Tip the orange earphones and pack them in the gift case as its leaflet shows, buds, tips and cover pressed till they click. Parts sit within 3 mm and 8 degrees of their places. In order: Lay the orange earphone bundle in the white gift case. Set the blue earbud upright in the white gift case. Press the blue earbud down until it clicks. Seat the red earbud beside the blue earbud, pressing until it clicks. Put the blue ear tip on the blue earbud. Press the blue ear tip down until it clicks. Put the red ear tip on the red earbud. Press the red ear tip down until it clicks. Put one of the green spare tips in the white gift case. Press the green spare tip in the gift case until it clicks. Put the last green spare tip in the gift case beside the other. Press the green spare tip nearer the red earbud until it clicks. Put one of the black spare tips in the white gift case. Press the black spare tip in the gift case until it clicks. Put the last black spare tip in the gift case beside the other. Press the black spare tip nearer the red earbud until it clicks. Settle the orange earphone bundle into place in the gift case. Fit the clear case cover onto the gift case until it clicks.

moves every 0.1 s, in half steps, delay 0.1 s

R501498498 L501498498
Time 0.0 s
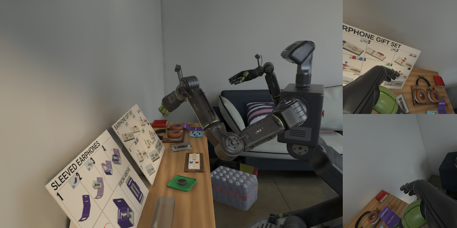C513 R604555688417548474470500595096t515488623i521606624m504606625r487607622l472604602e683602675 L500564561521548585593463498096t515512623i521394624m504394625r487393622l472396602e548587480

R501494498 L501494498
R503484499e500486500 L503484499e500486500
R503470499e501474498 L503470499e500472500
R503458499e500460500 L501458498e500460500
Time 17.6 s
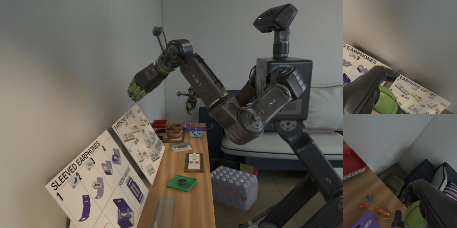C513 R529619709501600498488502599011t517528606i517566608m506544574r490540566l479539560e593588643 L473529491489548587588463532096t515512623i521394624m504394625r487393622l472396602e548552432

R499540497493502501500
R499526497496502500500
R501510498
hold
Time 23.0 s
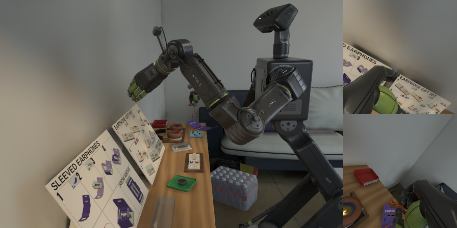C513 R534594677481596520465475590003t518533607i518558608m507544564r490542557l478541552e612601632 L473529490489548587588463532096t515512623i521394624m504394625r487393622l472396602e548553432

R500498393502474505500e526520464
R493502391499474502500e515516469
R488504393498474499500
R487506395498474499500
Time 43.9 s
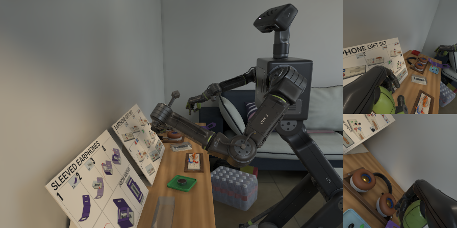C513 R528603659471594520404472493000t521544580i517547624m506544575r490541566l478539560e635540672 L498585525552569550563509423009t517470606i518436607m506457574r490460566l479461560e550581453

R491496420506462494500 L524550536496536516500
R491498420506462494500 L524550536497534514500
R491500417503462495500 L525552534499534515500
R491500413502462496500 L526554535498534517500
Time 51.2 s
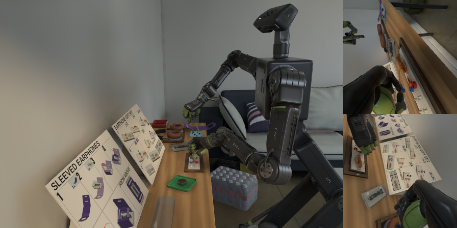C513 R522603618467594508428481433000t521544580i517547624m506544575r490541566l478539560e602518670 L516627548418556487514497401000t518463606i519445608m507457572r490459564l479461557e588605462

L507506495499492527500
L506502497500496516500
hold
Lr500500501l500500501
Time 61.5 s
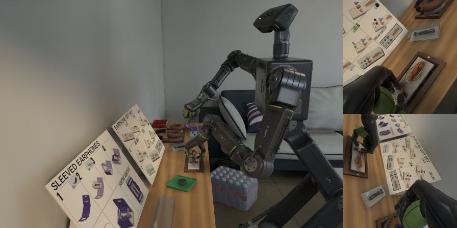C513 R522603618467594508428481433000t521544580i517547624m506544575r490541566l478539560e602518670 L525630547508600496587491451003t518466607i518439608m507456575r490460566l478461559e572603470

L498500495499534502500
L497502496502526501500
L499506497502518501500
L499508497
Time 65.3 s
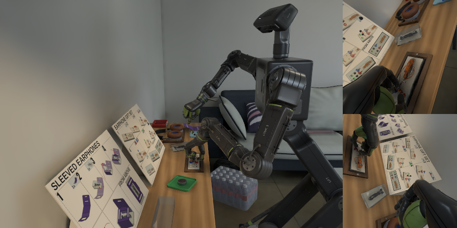C513 R522603618467594508428481433000t521544580i517547624m506544575r490541566l478539560e602518670 L524632548506600494574491434003t518466607i518439608m507456575r490460566l478461559e569601467

L485500499
L496504498
L501506498
L502508496
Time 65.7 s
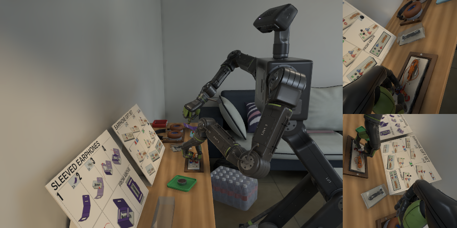C513 R522603618467594508428481433000t521544580i517547624m506544575r490541566l478539560e602518670 L522633548507600494574491434003t518466607i518439608m507456575r490460566l478461559e569601468

hold
L504500497
L506500497
L509502496
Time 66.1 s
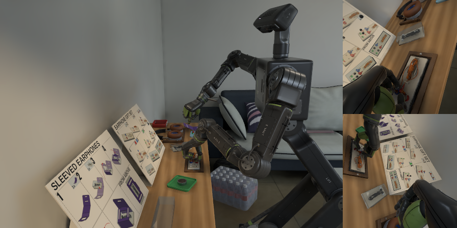C513 R522603618467594508428481433000t521544580i517547624m506544575r490541566l478539560e602518670 L522633548506600494575491434003t518466607i518439608m507456575r490460566l478461559e569601467

L511502497
L513502498
L513502498
L510500499
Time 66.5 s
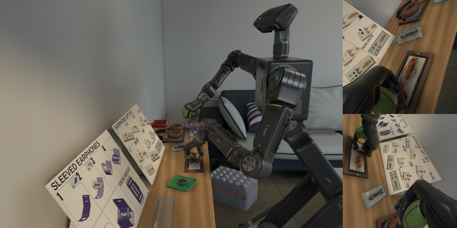C513 R522603618467594508428481433000t521544580i517547624m506544575r490541566l478539560e602518670 L524634548506600494575492434003t518466607i518439608m507456575r490460566l478461559e570601467

hold
hold
Li500502499
hold
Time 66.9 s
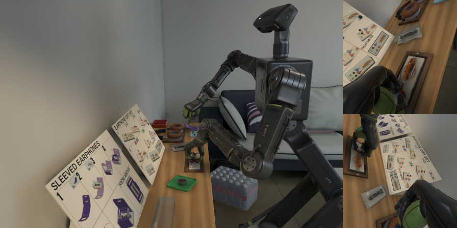C513 R522603618468594508428481433000t521544580i517547624m506544575r490541566l478539560e602518670 L524634548506600494575491434004t518466607i518438608m507456575r490460566l478461559e570601467

hold
hold
L499498497500514500500
L495498497500528500500i500503499
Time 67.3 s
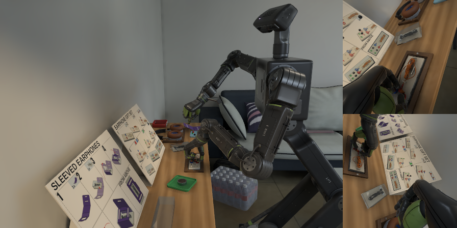C513 R522603618467594508428481433000t521544580i517547624m506544575r490541566l478539560e602518670 L524634548506600494572491431004t518467607i518438608m507456575r490460566l478461559e570601466

L492498493500530500500
L494498490500526500500
L499498490500516500500
L502498492
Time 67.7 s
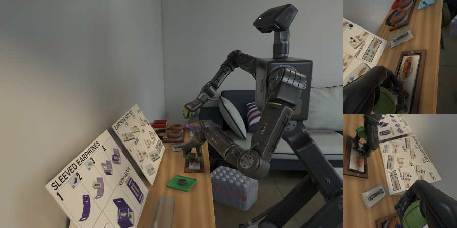C513 R522603618467594508428481433000t521544580i517547624m506544575r490541566l478539560e602518670 L523634546505600492558491419003t518467607i518440607m507456575r490460566l478461559e566598463

L503500495502502501500
hold
L506500497500500500500
L510500499i500501500
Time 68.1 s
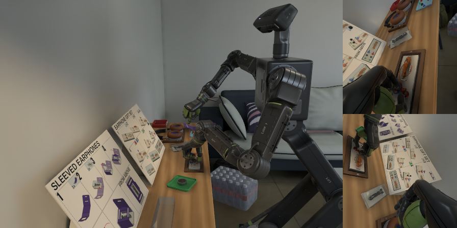C513 R522603618468594508428481433000t521544580i517547624m506544575r490541566l478539560e602518670 L523634546504600493558492419003t518467607i518439608m507456575r490460566l478461559e566598462

L513500501
L515502501
L516502500
L516502500
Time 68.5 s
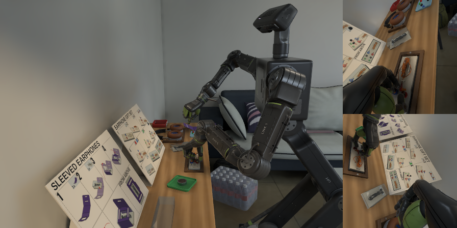C513 R522603618468594508428481433000t521544580i517547624m506544575r490541566l478539560e602518670 L525633547504600493558492419004t518466607i518437609m507456575r490460566l478461559e567598462

Li501505499
L506500497i501503499
Li500499500
hold
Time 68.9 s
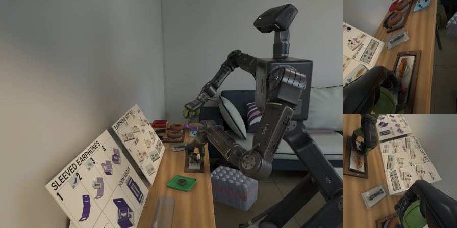C513 R522603618467594508428481433000t521544580i517547624m506544575r490541566l478539560e602518670 L526634547505600493558491419003t518466607i518440608m507456575r490460566l478461559e568599462

hold
L501496498
L501494498
L501494494
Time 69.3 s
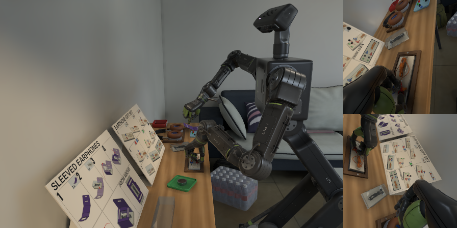C513 R522603618467594508428481433000t521544580i517547624m506544575r490541566l478539560e602518670 L526633547505600493558491419003t518466607i518439608m507456575r490460566l478461559e567599462

L502496492
L504500493
L505500496
L506500497
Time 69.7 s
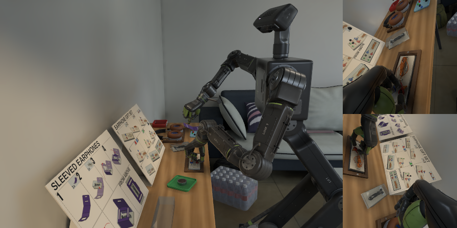C513 R522603618468594508428481433000t521544580i517547624m506544575r490541566l478539560e602518670 L526633546505600493558491419004t518466607i518438608m507456575r490460566l478461559e568598461

L509500500
L511500501i500503499
L510498503
L508498502
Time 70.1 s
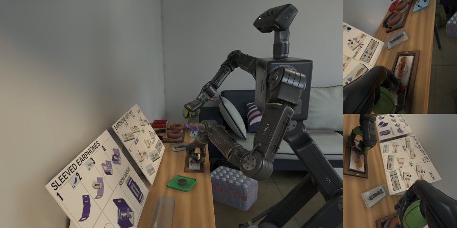C513 R522603618467594508428481433000t521544580i517547624m506544575r490541566l478539560e602518670 L528634546505600493558491419003t518467607i518439608m507456575r490460566l478461559e569599461

L507498504
L506500501i500499500
L506500501
hold
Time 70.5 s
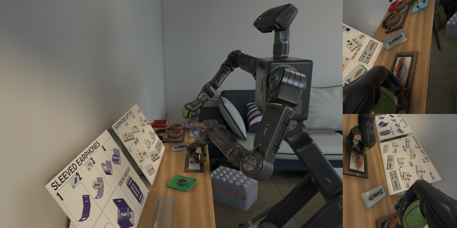C513 R522603618467594508428481433000t521544580i517547624m506544575r490541566l478539560e602518670 L529634547505600493558491419003t518466607i518439608m507456575r490460566l478461559e569599462

hold
hold
hold
hold
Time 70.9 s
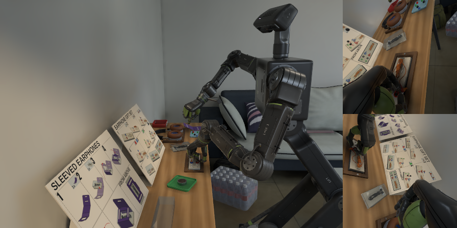C513 R522603618467594508428481433000t521544580i517547624m506544575r490541566l478539560e602518670 L529634547505600493558491419003t518466607i518439608m507456575r490460566l478461559e569599462

hold
hold
hold
hold
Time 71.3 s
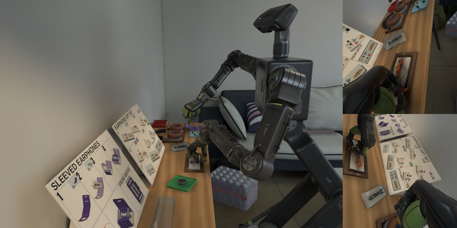C513 R522603618467594508428481433000t521544580i517547624m506544575r490541566l478539560e602518670 L529634547505600493558491419003t518466607i518439608m507456575r490460566l478461559e569599462

hold
hold
hold
L501492498
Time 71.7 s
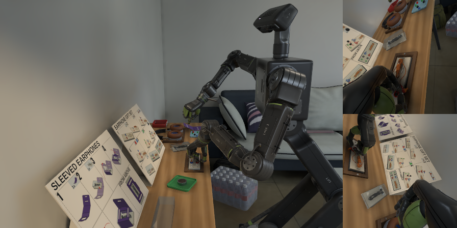C513 R522603618467594508428481433000t521544580i517547624m506544575r490541566l478539560e602518670 L529634547505600493558491419003t518466607i518439608m507456575r490460566l478461559e569599462

L499486497500498500500t500497499i500503499m500500498r500499499l501500499
L501484498501484503500t500501500i499500500m499500500r500500501l501500500
L503484499503470506500t500498499i500502499m500500499r499500500
L504486500503464506500t500497499i500503499m500500497r500500497l500500497
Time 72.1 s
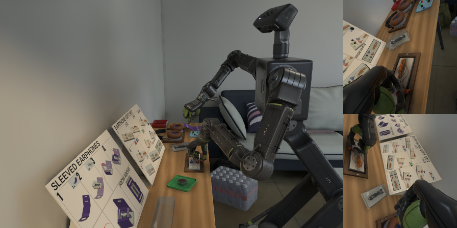C513 R522603618468594508428481433000t521544580i517547624m506544575r490541566l478539560e602518670 L529631547504600494567493426002t518466606i518440607m506456574r490460566l479461559e571601463

L503490499503462506500r500500497l500500497
L503496499502462508500t500501501i500499501m500500502r500500501l500500501e525516521
L502500501501464507500m500500502r500500502l500500502
L502500501501464507500m500500502r500500502
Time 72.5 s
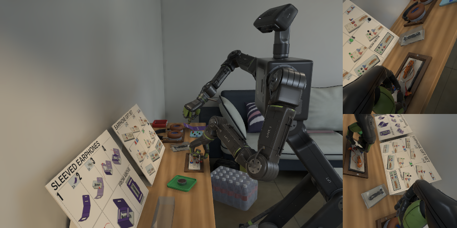C513 R522603618467594508428481433000t521544580i517547624m506544575r490541566l478539560e602518670 L529630548500600496585498447001t518464606i518441608m507456573r490460565l479461559e576604468

L504500502503462506500m500500501r500500501l500500501
L504500502503462506500
L504500502502464508500
L504500502502464508500
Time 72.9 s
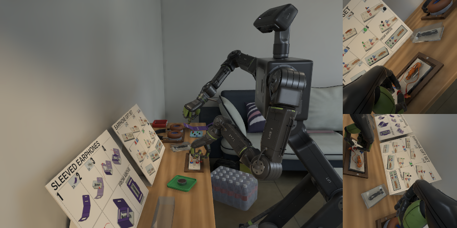C513 R522603618467594508428481433000t521544580i517547624m506544575r490541566l478539560e602518670 L529630548496600498596504473002t518465607i518440608m507456574r490460566l479461559e583608475

L502500501501462507500
L502502501501462507500
L502500501502464508500
L504500502503464506500e514502537
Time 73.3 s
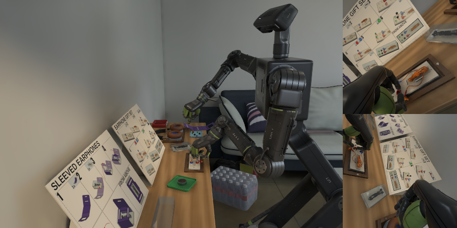C513 R522603618467594508428481433000t521544580i517547624m506544575r490541566l478539560e602518670 L529631549491600497600509501002t518465607i518440608m507456574r490460566l479461559e589609484

L504500502503462506500
L501500503501462507500
L501500503502466505500
L502500501503480504500
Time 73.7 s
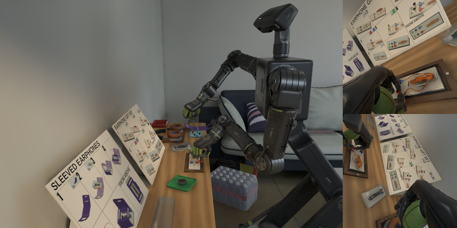C513 R522603618467594508428481433000t521544580i517547624m506544575r490541566l478539560e602518670 L529631550487599496595513528002t518465607i518440608m507456574r490460566l479461559e591610492

hold
hold
hold
hold
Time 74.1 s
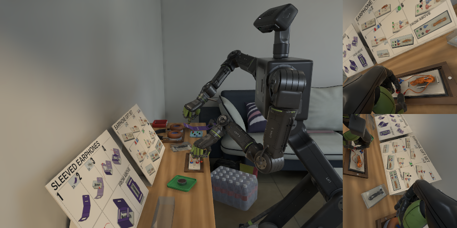C513 R522603618467594508428481433000t521544580i517547624m506544575r490541566l478539560e602517670 L529631550487599496594514531002t518465607i518440608m507456574r490460566l479461559e592610493

L500508500
L498518499
L499520497
L501514498
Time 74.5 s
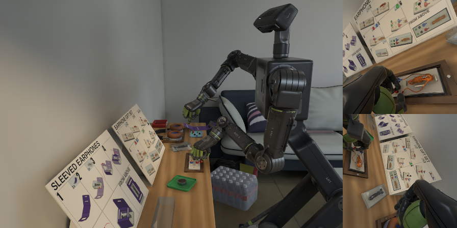C513 R522603618467594508428481433000t521544580i517547624m506544575r490541566l478539560e602518670 L529634550487599496594514531002t518465607i518440608m507456574r490460566l479461559e592610493

L501506498
hold
L501500498
hold
